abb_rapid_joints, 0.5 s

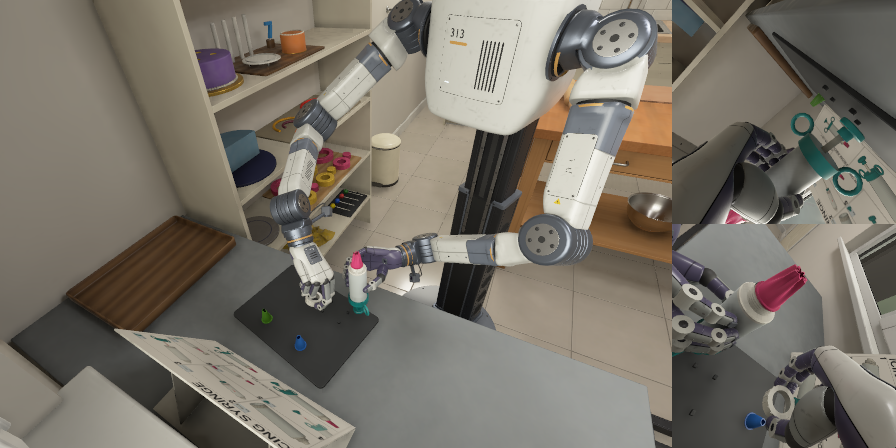R joints 47 25 -67 73 75 -48 -65, 580 -47 146, 28 -2 -96, -4 100 -3, 32, tips 15 22 124, 24 69 126, 6 69 125, -10 41 58, -21 40 53. L joints 31 14 -106 76 -71 -71 31, 470 -15 128, 96 27 4, -27 96 5, 36, tips 15 -20 124, 21 -71 125, 4 -71 125, -12 -72 121, -28 -68 109. Torso joints 897. Camera 840 399 787, -47 -61 -64, -76 65 -6
T_ROB_R: MoveAbsJ [46.6,24.9,-67.0,73.1,75.2,-48.0,-65.0], vmax, fine, tool0;
T_ROB_R: g_MoveTo 31.7;
T_ROB_R: Set_thumb [14.8,22.4,124.2];
T_ROB_R: Set_index [24.2,69.0,125.6];
T_ROB_R: Set_middle [5.6,69.2,124.8];
T_ROB_R: Set_ring [-9.5,40.5,58.0];
T_ROB_R: Set_little [-21.3,40.2,52.8];
T_ROB_L: MoveAbsJ [31.0,14.4,-105.7,75.7,-71.2,-71.4,31.4], vmax, fine, tool0;
T_ROB_L: g_MoveTo 35.8;
T_ROB_L: Set_thumb [15.0,-20.3,124.4];
T_ROB_L: Set_index [20.6,-71.0,125.2];
T_ROB_L: Set_middle [3.7,-71.1,125.4];
T_ROB_L: Set_ring [-12.3,-71.7,120.8];
T_ROB_L: Set_little [-28.0,-68.5,109.0];
Set_torso [897.1];

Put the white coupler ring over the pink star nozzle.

T_ROB_R: MoveAbsJ [55.6,25.6,-66.9,81.9,92.0,-71.8,-90.5], vmax, fine, tool0;
T_ROB_R: g_MoveTo 17.1;
T_ROB_R: Set_thumb [16.6,40.0,120.1];
T_ROB_R: Set_index [22.9,59.3,123.4];
T_ROB_R: Set_middle [5.5,61.4,122.2];
T_ROB_R: Set_ring [-10.0,41.4,56.8];
T_ROB_R: Set_little [-21.2,40.9,51.9];
T_ROB_L: MoveAbsJ [31.0,14.5,-105.7,75.8,-71.2,-71.4,31.3], vmax, fine, tool0;
T_ROB_L: g_MoveTo 20.9;
T_ROB_L: Set_thumb [15.5,-52.2,114.3];
T_ROB_L: Set_index [20.7,-54.1,120.4];
T_ROB_L: Set_middle [4.2,-63.7,123.2];
T_ROB_L: Set_ring [-11.9,-67.6,119.8];
T_ROB_L: Set_little [-28.5,-66.7,108.8];
